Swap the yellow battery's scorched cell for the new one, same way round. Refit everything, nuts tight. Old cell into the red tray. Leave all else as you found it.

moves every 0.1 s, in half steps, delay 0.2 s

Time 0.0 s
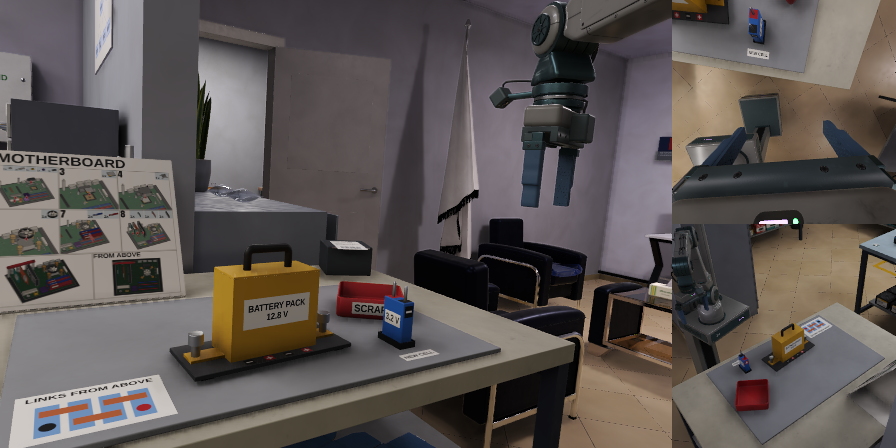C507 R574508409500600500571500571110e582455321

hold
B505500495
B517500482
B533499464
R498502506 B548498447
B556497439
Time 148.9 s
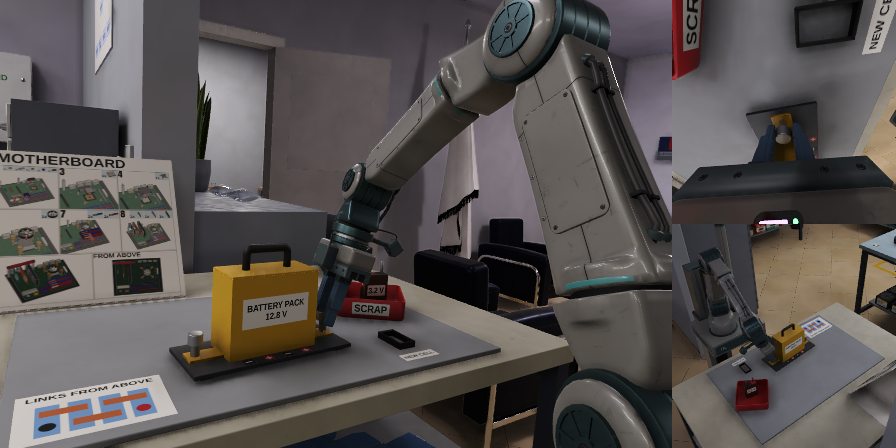C507 R499563432473595485548500412023e551464373

R486502500
R467500488
R471500483
R487500487
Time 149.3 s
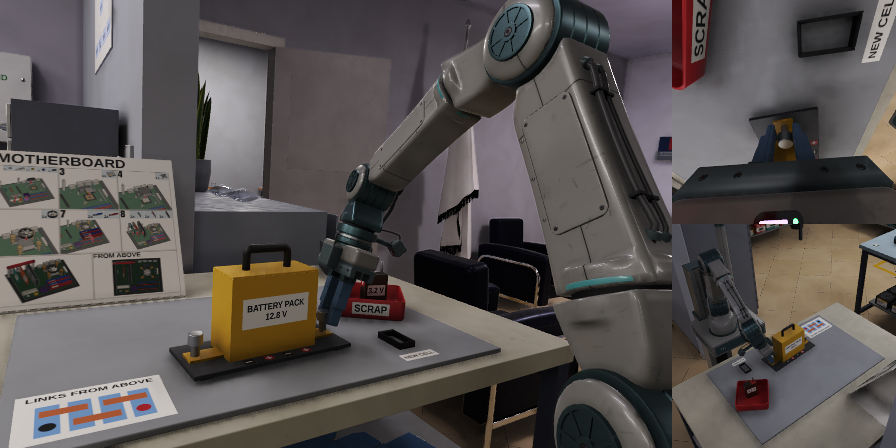C507 R498563433473595485548499412023e550464373

R514500500
R533500512
R529500517
R512500515
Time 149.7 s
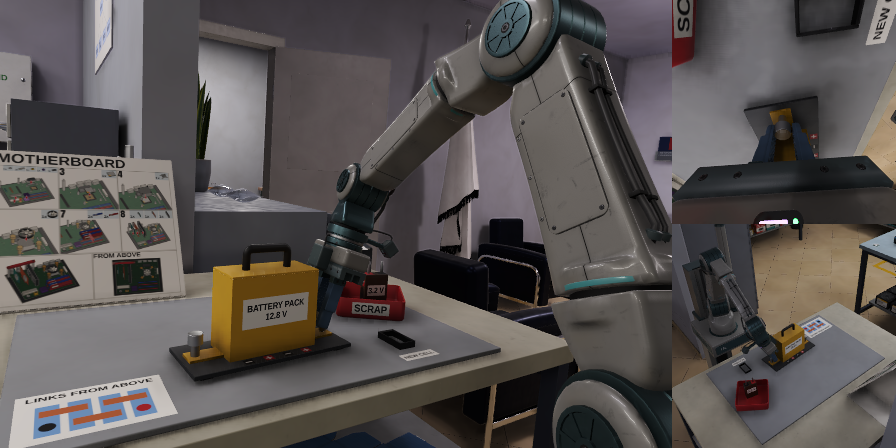C507 R498563432473595485548500412023e551464373

R487500501
R467500488
R471500483
R487500487
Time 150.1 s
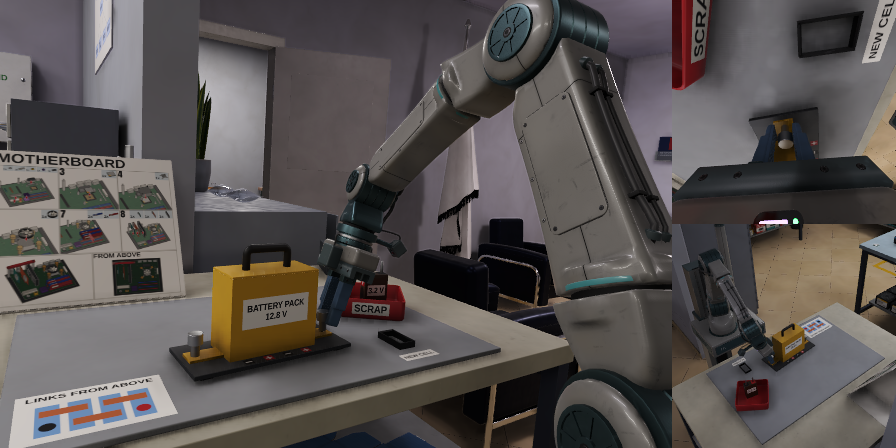C507 R498563433473595485548499412023e550464374

R513498499
R531498511
R529498517
R512498515
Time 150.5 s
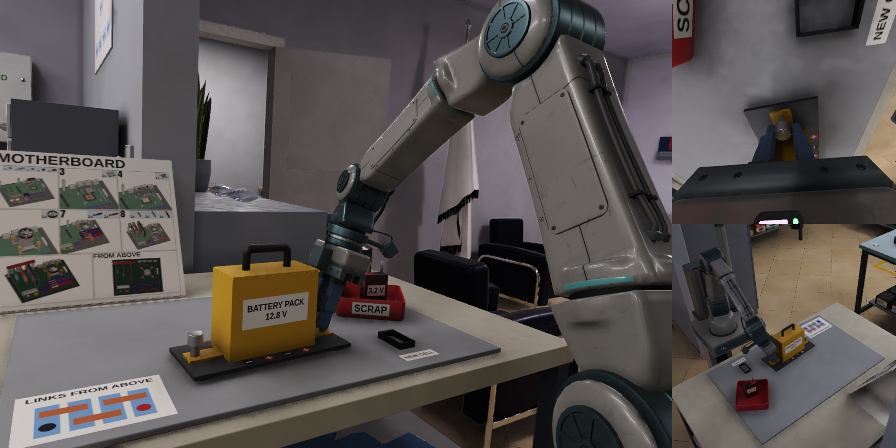C507 R498563432473595485548500412023e550464373

R487498501
R467500488
R471500483
R487500487
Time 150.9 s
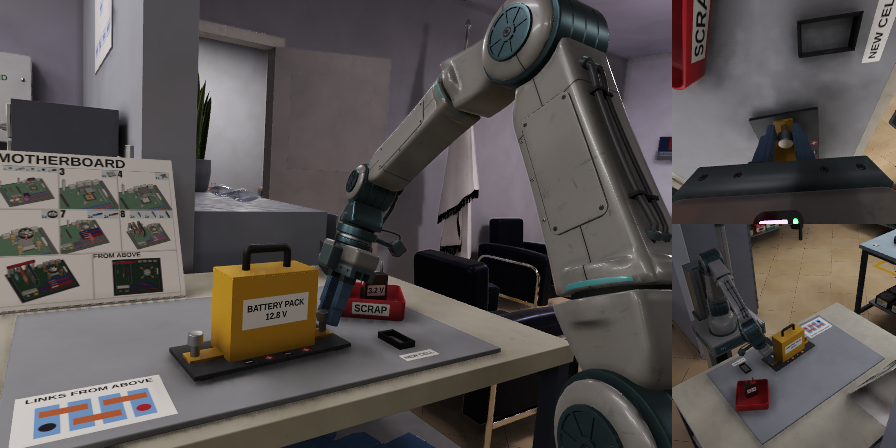C507 R497563432473595485548499412023e550464373

R513500499
R531500511
R529500517
R513500513
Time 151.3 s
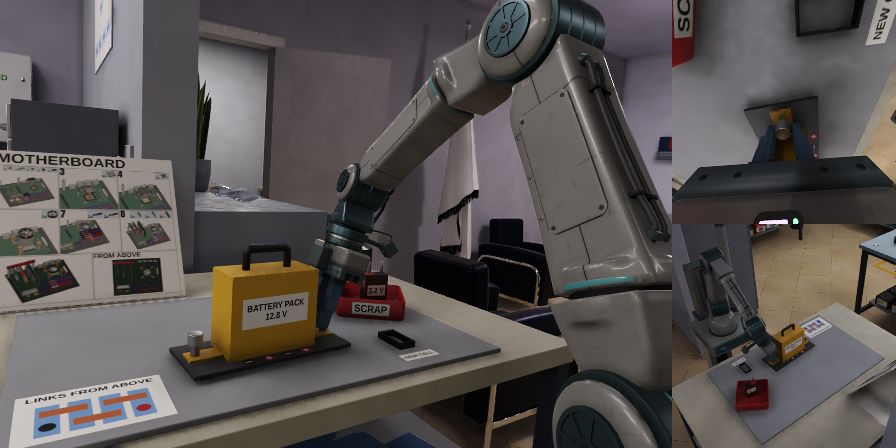C507 R498563432473595485548500412023e550464373

R487500501
R469500489
R472500484
R487500487
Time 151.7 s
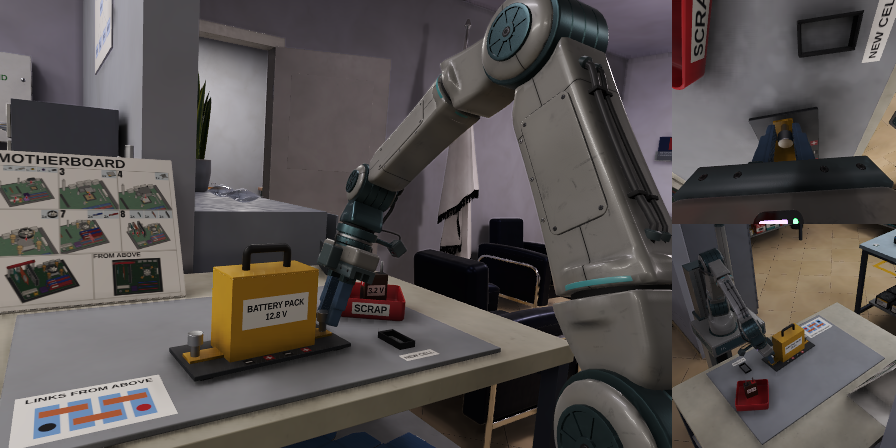C507 R498563433473595485548499412023e550464373

R511500498
R531500511
R529498517
R514498514
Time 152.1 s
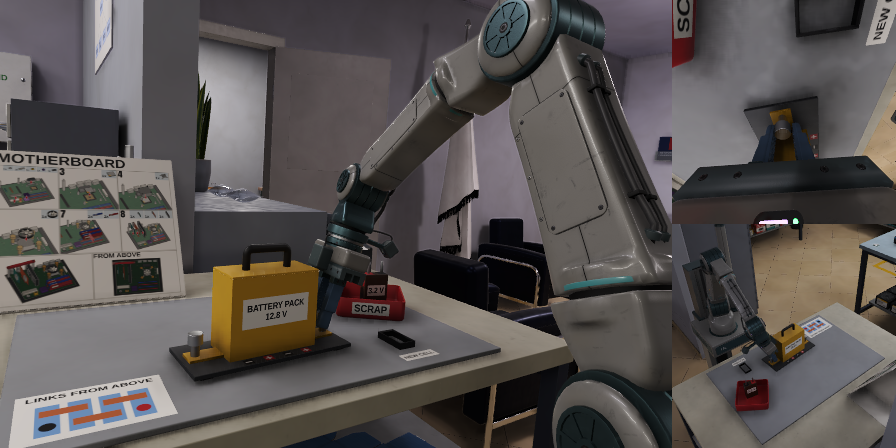C507 R497563432473595485548500412023e550464372

R501498510
hold
hold
R482502495
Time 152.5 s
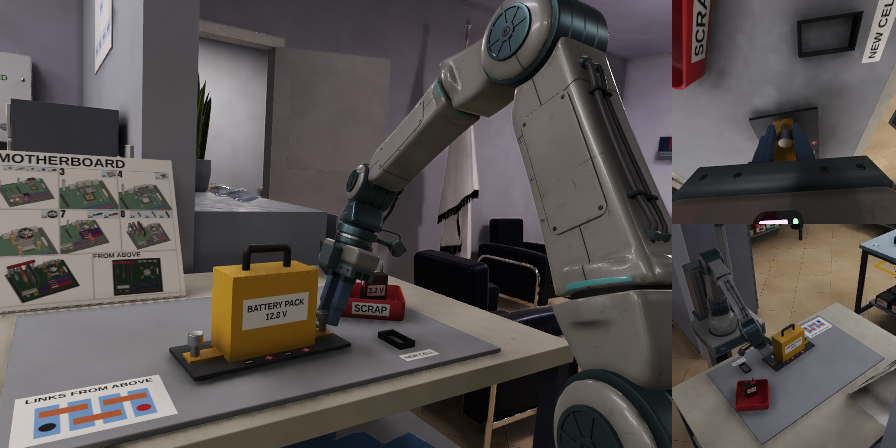C507 R499563433473595484548499412023e550464374

R468502486
R473500482
R492500487
R518500502
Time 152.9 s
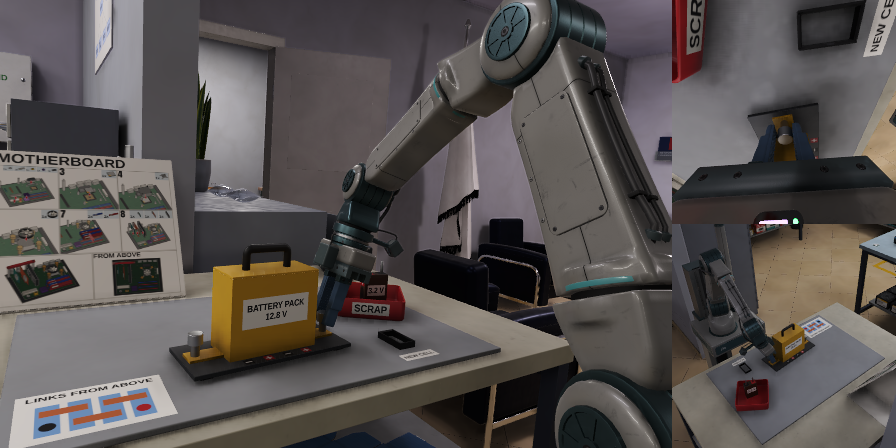C507 R496563431473595484548499412023e549464373

R532500514
R527500518
R507500512
R484500499
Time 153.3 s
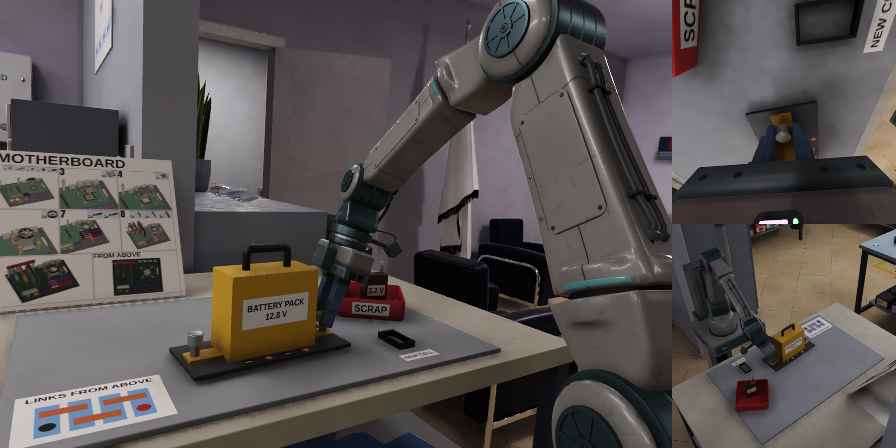C507 R499563432473595485548500412023e550464373

R468500486
R472500484
R492500487
R519500501
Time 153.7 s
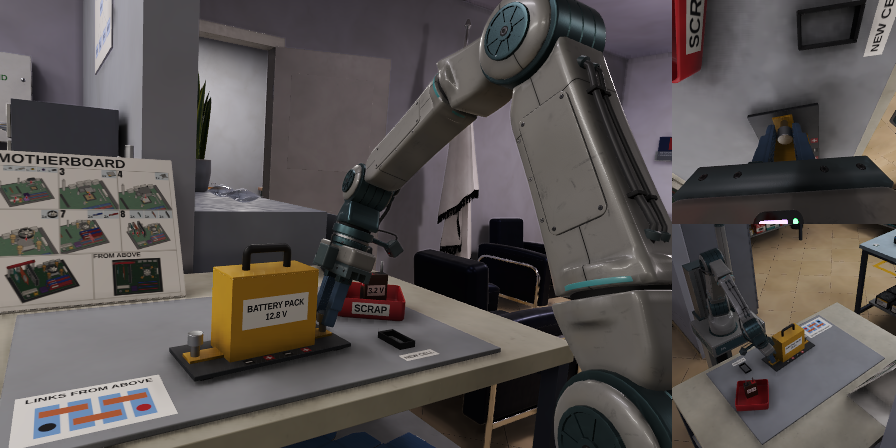C507 R496563431473595485548499412023e549464373

R533500515e518500505
R527500518
R507500512
R479498498
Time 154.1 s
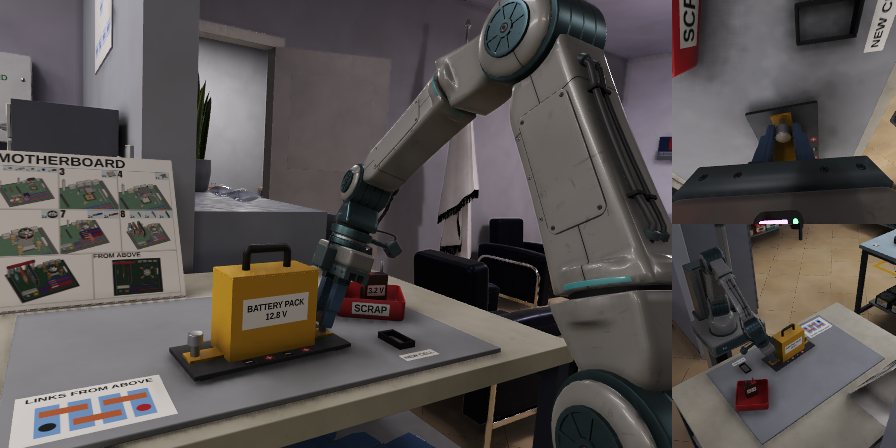C507 R499563433473595485548500412023e551464373

R467500485
R475500483
R493500488
R518498502
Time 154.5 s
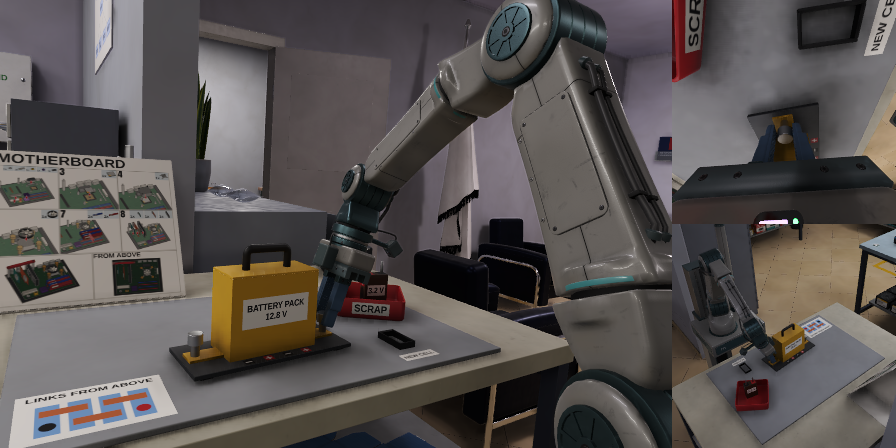C507 R496563431473595485548499412023e550464373

R532498514
R527498518
R508498513
R482500498
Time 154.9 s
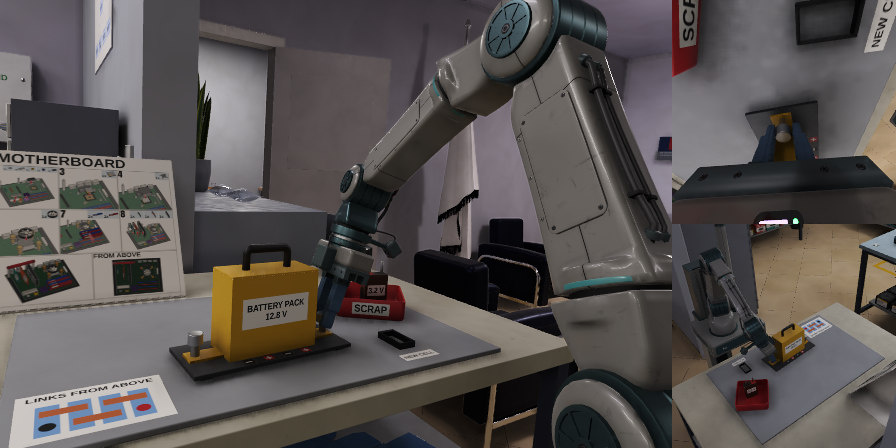C507 R499563432473595485548500412023e551464373

R467500485
R469500482
R490500486
R519500501
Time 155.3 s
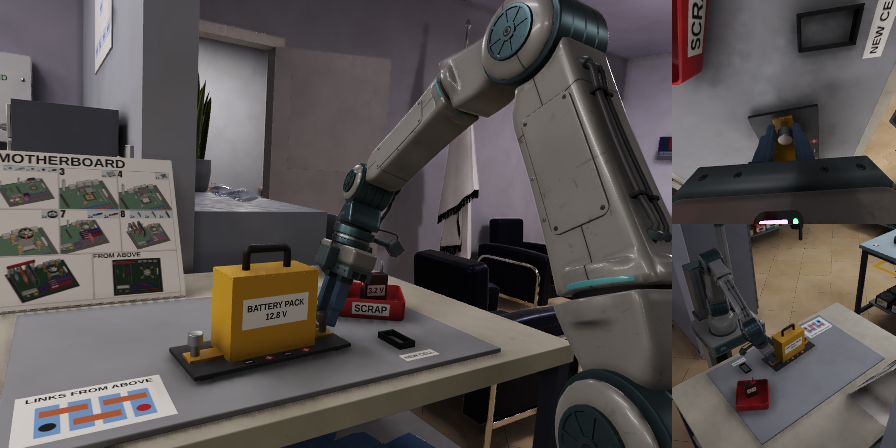C507 R496563432473595485548499412023e549464373

R534500513
R532500517
R517500511
R496500502
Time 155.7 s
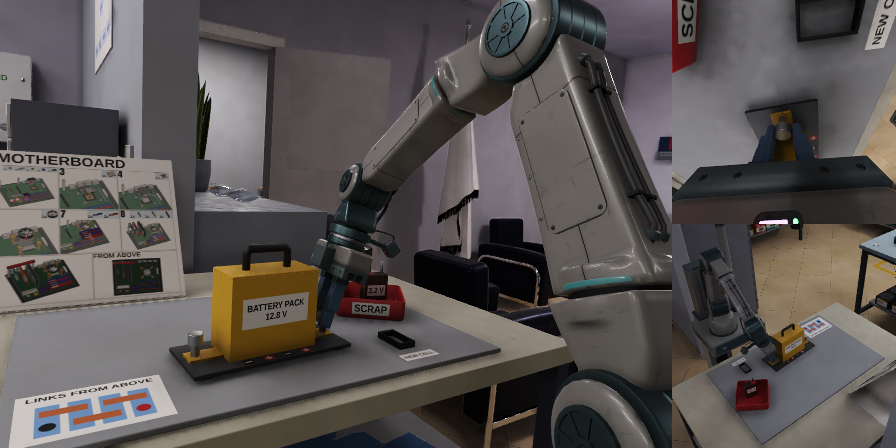C507 R498563432473595485548500412023e551464373

R483500493
R486500493
R493500496
hold
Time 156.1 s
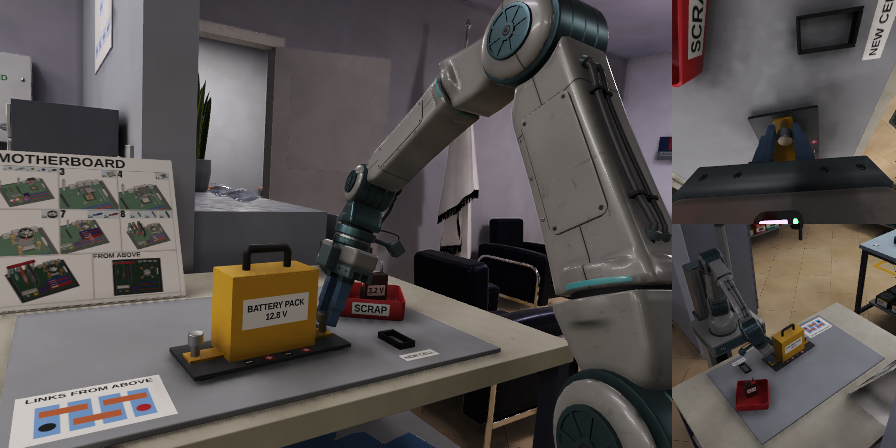C507 R498563432473595485548500412023e550464373

R500500500500500500493
hold
hold
R500500500500500500493
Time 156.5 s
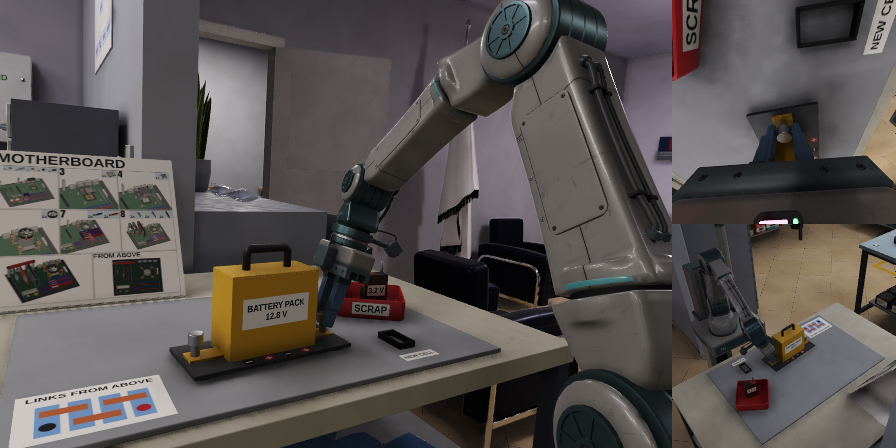C507 R498563432473595485548500412020e550464373

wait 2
R499500502500506500500
R499500502500512500500
R499500502500520500500
R499500502500524500500
R499500502500522500500
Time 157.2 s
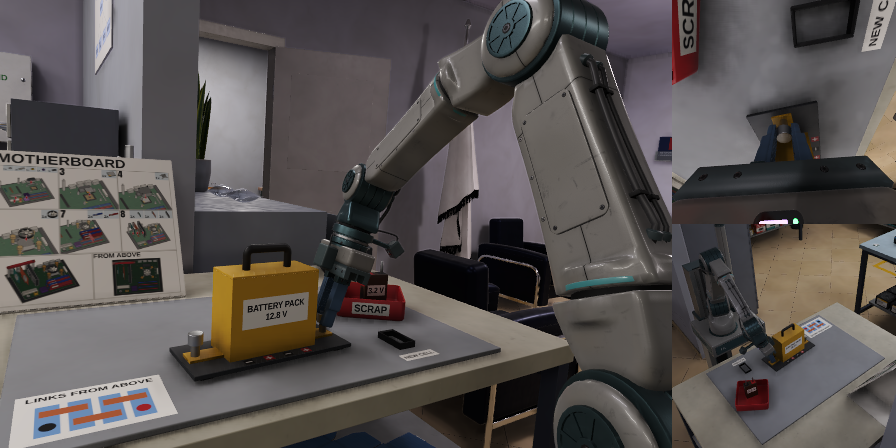C507 R497563432472595487542500409020e550463372

R499500502500518500500
hold
hold
hold
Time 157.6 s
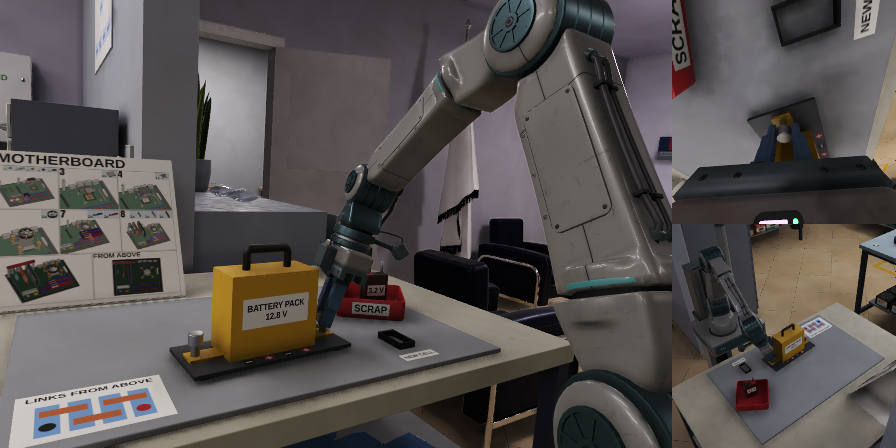C507 R497563432471595490531500405020e550463370

hold
R499500502500510500500
R499500502500518500500
R499500502500528500500
R499500502500534500500
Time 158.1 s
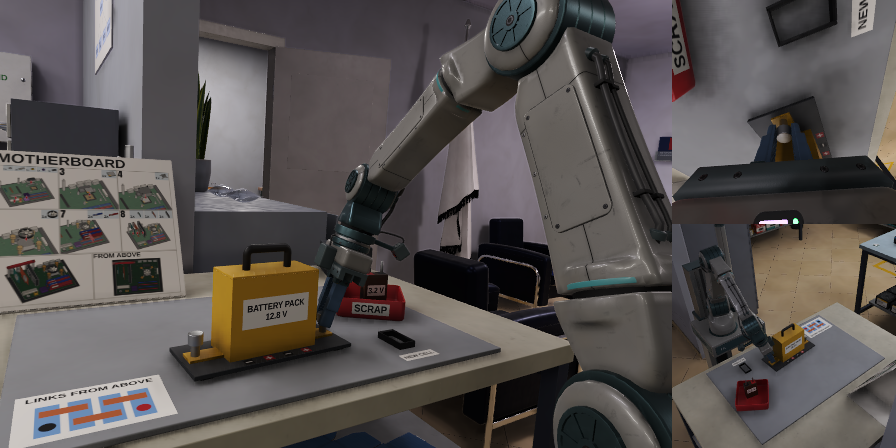C507 R497563432470595492524499403020e550462369

R499500502500532500500
R499500502500526500500
R499500502500516500500
hold
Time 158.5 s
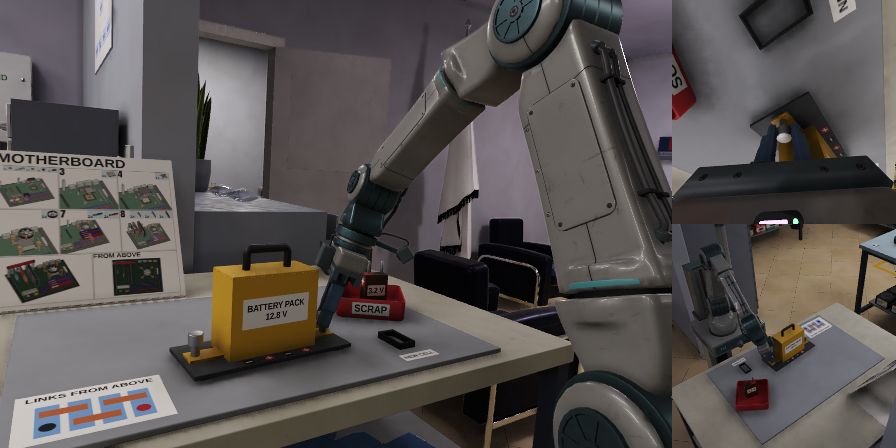C507 R497563432469595497507499400020e549461366

hold
R499500502500504500510
hold
hold
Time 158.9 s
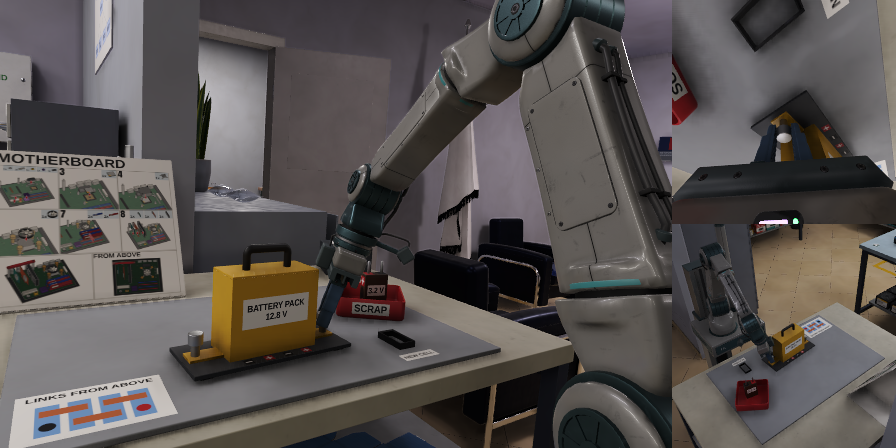C507 R497563432469595499503500400030e549461366

hold
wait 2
R500492500
R501480498
R501462498
